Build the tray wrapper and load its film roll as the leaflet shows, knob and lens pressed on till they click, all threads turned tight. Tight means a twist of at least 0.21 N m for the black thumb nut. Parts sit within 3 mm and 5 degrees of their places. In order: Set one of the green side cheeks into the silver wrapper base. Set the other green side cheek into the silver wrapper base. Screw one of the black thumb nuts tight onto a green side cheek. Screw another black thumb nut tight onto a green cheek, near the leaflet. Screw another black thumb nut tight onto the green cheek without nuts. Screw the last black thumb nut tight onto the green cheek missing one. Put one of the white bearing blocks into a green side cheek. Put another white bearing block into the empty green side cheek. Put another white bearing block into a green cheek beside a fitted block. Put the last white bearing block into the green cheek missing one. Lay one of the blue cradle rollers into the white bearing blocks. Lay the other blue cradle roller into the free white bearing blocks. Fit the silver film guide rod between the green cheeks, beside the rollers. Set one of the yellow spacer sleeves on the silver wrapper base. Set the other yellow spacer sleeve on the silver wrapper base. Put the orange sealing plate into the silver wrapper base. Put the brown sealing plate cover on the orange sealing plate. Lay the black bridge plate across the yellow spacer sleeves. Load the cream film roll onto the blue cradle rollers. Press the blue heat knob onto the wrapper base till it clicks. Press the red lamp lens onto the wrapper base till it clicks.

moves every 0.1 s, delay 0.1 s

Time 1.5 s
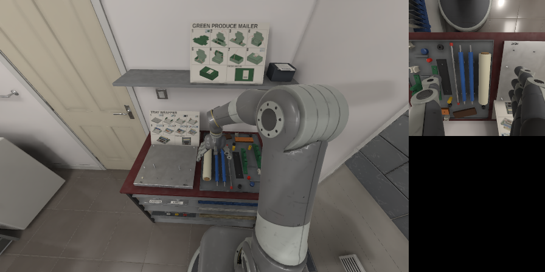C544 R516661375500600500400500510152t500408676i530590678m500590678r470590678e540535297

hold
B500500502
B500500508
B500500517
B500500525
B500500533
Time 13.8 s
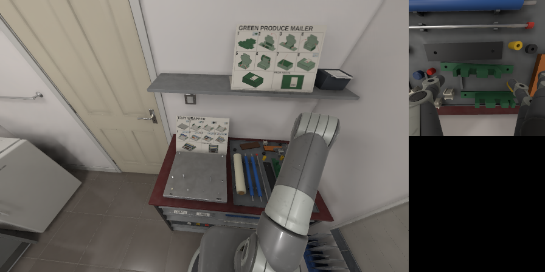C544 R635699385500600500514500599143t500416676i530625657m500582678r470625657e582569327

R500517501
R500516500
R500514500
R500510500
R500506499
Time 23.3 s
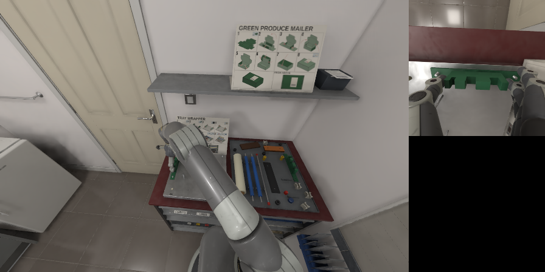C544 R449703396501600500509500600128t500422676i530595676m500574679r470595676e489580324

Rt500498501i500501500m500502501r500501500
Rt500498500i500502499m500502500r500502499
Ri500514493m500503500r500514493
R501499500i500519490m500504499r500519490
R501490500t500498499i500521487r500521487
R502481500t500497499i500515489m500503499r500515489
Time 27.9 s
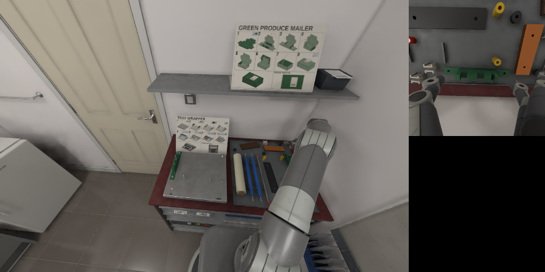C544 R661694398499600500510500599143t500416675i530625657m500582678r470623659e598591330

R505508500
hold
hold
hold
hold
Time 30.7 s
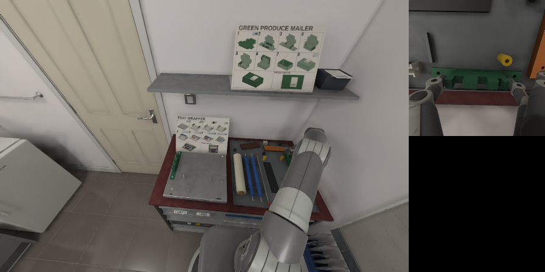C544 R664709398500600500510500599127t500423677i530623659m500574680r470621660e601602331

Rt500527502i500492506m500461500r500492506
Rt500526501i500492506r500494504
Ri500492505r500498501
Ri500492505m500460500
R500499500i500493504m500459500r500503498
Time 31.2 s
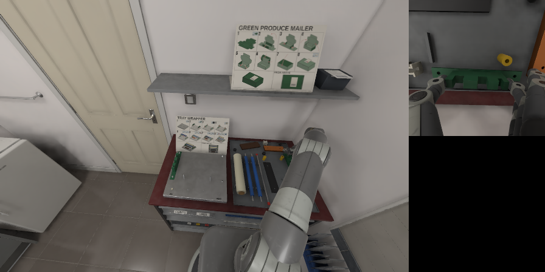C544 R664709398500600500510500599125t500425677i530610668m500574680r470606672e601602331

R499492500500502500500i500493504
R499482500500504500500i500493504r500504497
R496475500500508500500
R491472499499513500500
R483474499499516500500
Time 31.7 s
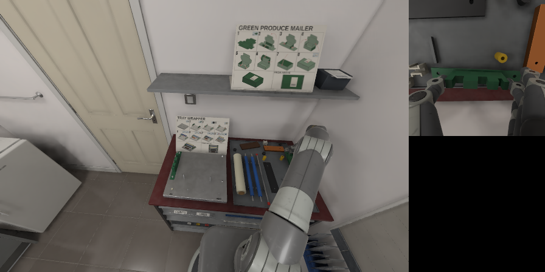C544 R663703398500600500517500599125t500425677i530600674m500574680r470603673e600597331

R478476498500518500500
R474481498500518500500
R472485498500518500500
R471490498499518501500
R471491498499518501500
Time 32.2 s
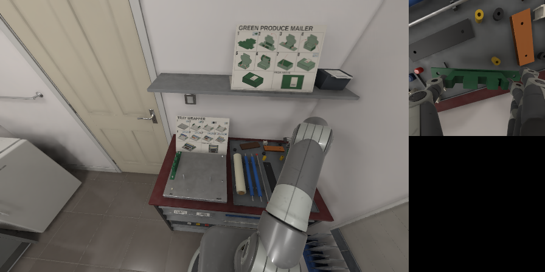C544 R651691397500600500549499587125t500425676i530599675m500573680r470602674e589581331

R471494498500518500500
R472495498500518500500
R472496498499518501500
R473497498499518501500
R473499498500518500500
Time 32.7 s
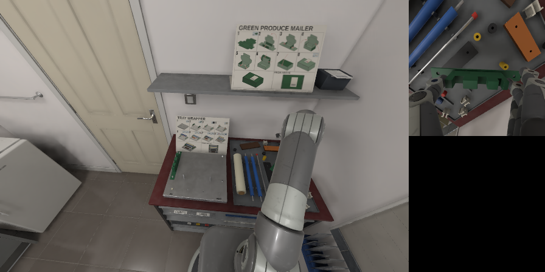C544 R635688396500600500577500564125t500425676i530599675m500573680r470602674e577571331

R473498498500518500500e475491503
R472499498499518500500
R473499499499518500500
R474499498500517500500
R475500497500517500500
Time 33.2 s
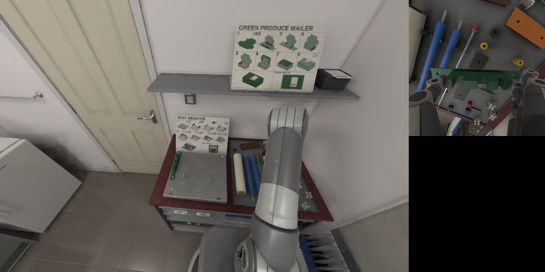C544 R620688394500600500594500533125t500425676i530599675m500573680r470602674e564566332

R474500498500518500500
R474500499500518501500
R474499499500518501500
R474499498499518500500
R474499498499518500500
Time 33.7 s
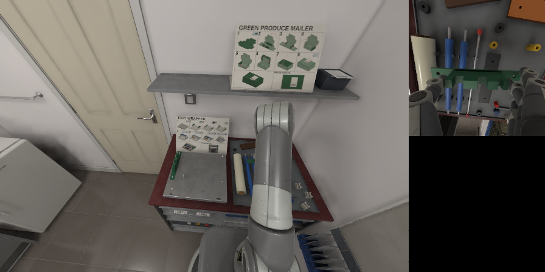C544 R605688393499600500600501498125t500425676i530599675m500573680r470602674e552563332

R474500498500518500500
R475500498500518500500
R475499498500518500500
R474499498500517500500
R474500498500517500500
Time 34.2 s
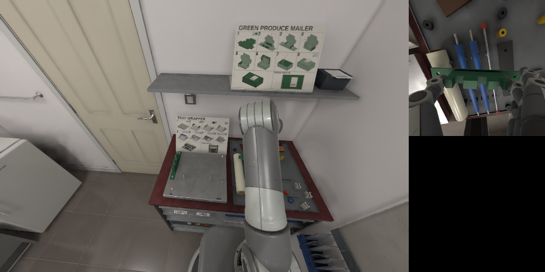C544 R591688392500600500593501463125t500425676i530599675m500573680r470602674e540561331

R473500498500518500500
R473499498499518500500
R474499498499518500500t500526502i500499500m500461500
R473500499500518500500
R473500498500518500500i500498500
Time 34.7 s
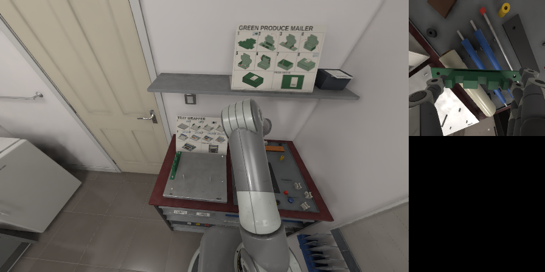C544 R576688391500600500574500433125t500425676i530598675m500573680r470602674e527560328

R473500498500518500500i500497501
R472500498500518500500
R472501498500518500500
R471501498500518500500
R470502498500518500500
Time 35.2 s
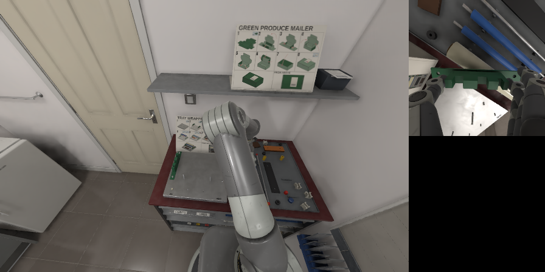C544 R561688390500600500546500411125t500425676i530595676m500573680r470602674e514561325

R470502497500517500500
R469503497500517500500
R469505498500518500500
R469508498499517500500
R473510498500515500500
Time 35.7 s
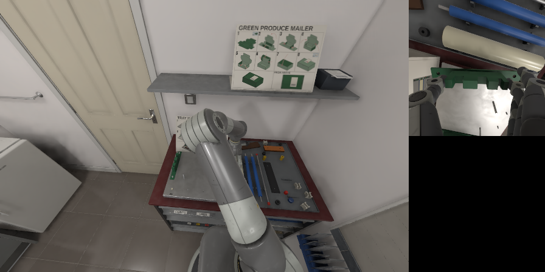C544 R543690389500600501512501401125t500425676i530595676m500573680r470602674e500564320

R479512498500513501500
R489513499500509501500
R496512500500504500500
R499507500
R500502500500500500500
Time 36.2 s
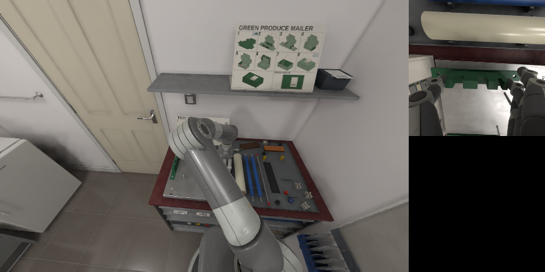C544 R534697388500600500491500400125t500425676i530595676m500573680r470602674e492570319

hold
hold
hold
R500500500
R500501500499501500500
R500503500
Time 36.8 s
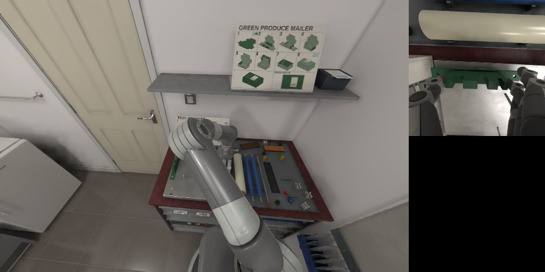C544 R534697388500600500491500400125t500425676i530595676m500573680r470602674e492571320

R500505500
R500505500
R500504500
R500504500
R500505500
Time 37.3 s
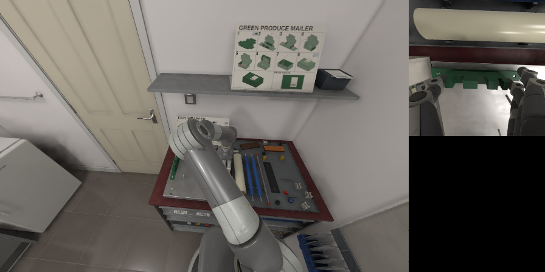C544 R534700388500600499490499401125t500425676i530595676m500573680r470602674e492573321

R500505500
R501504500
hold
R500500500
hold
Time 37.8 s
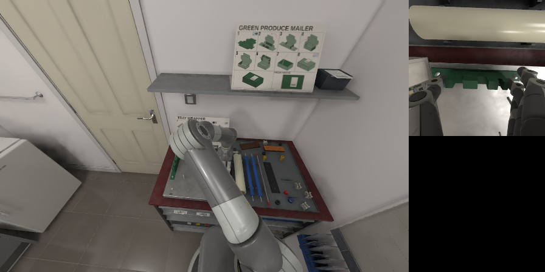C544 R534702388500600499490499401125t500425676i530595676m500573680r470602674e492574322

hold
Rt500513502m500481502r500503498
Rt500501500m500500501r500501500
Rt500499500m500501500
Rt500497500m500502500r500501499
hold
Ri500502499
R500497500t500499500i500505497m500501500r500505497
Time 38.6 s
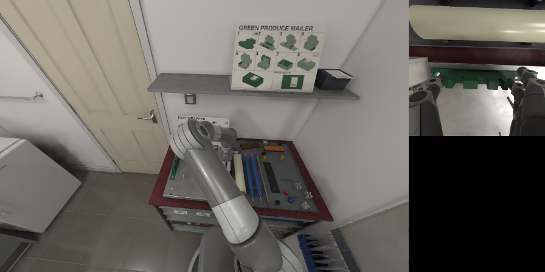C544 R534702388500600499490499401132t500422676i530595676m500577679r470601674e492574322

R500491500
R501484500500499500500t500503500i500528482m500495499r500522483
R501479499t500507500m500492499
R505477496500497500500m500501499r500515488
R512477491500494500500t500505499m500507499
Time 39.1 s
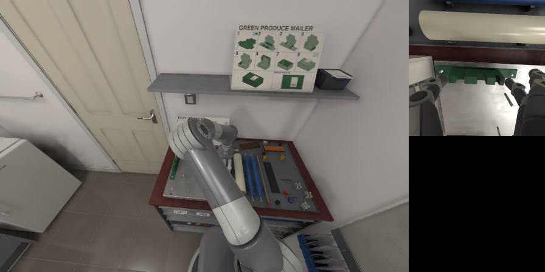C544 R534696388500600499491499400125t500424676i530619662m500572679r470619662e492570319

R520481485500491500500t500504499
R526485482500490500500t500506500
R529489480499490500500t500508500
R530493479499489500500t500508500
R530496478500489500500t500506500
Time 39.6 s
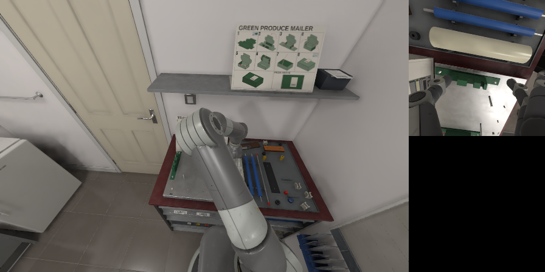C544 R546686380500600500507499400124t500432676i530624657m500579678r470625657e500559315

R530497478500488500500
R529497479500488500500t500503500
R530498479499488500500
R530499478499488500500t500503500
R530500478500488499500t500503500
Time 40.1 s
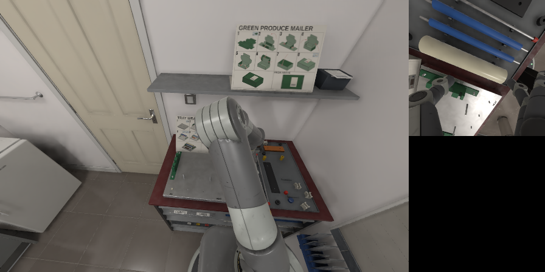C544 R562684368500600500530500405117t500438676i530624657m500579678r470625657e513550313

R530500478500488499500t500503500
R530500479500487500500
R530500479500487500500t500502500
R530500478500488500500t500502500
R529500479500488500500t500499500
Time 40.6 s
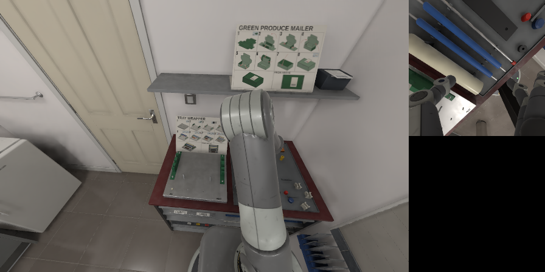C544 R579685356500600500553500415114t500441676i530624657m500579678r470625657e526545311

R529501479500488500500t500496501i500499501m500489502r500498502
R530503479499488500500t500493500i500500499m500496500r500501500
R530505478499488499500t500503500m500490500
R529507479500488499500m500490499
R528509479500488500500m500489500
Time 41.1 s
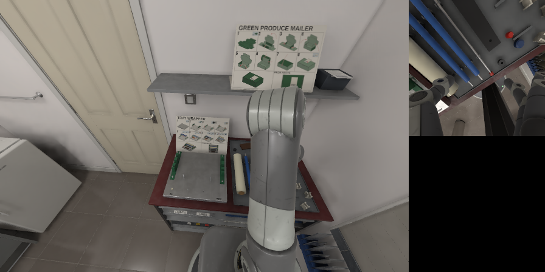C544 R596686344500600500572500431110t500438676i530621660m500572679r470625657e540542310

R528513480500489500500t500504500m500488500
R526518481500489500500t500503500m500488500
R522521484500490500500t500503500m500488500
R517524488500491500500t500505500m500488500
R511524492500493499500t500506500m500488500
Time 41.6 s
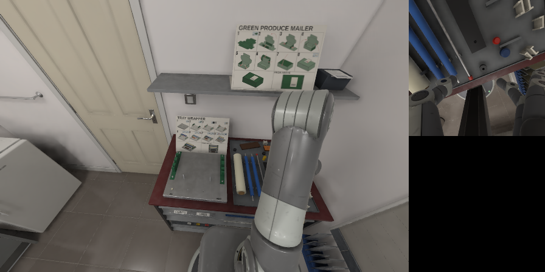C544 R610695334499600500586500448086t500444676i530619662m500553678r470624657e556545314

R506522495500494499500t500508500m500488500
R503518497500496500500t500511500m500488500
R501514499501497500500t500511500m500488500
R500509500t500512500m500495500
R500503500t500512500m500494500
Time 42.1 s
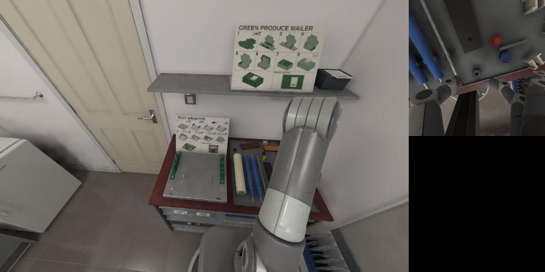C544 R614706331500600500591500458056t500456676i530619662m500535678r470624658e566551318

Rt500507498i500504496m500488497r500499501
Rt500515496i500501499m500473492r500496503
Rt500503499i500505495m500497499r500501499
R500503500t500501501i500507494m500509503
R501509499499500500500t500497502i500507494
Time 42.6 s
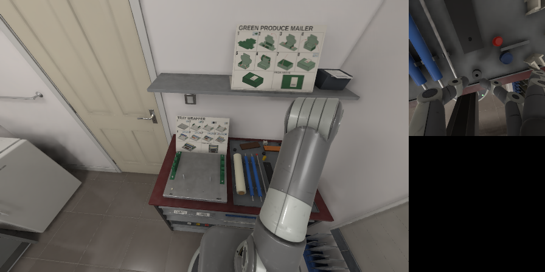C544 R614707331500600500591500458021t500471674i530618663m500515674r470622660e567552318

R502513499i500505496
R501514500i500502498
R500514500i500501499
R499513499i500502498
R499509500i500503497
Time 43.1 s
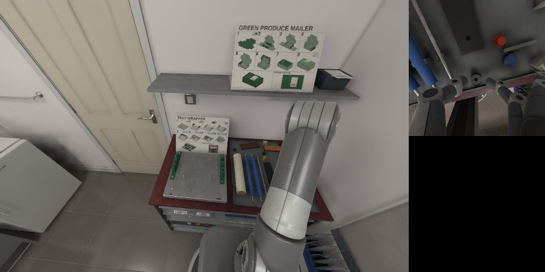C544 R614714331500600499591500458038t500468676i530622659m500529678r470625657e571556321

R500506500
R500504500
hold
hold
Rt500504500i500503498m500496500
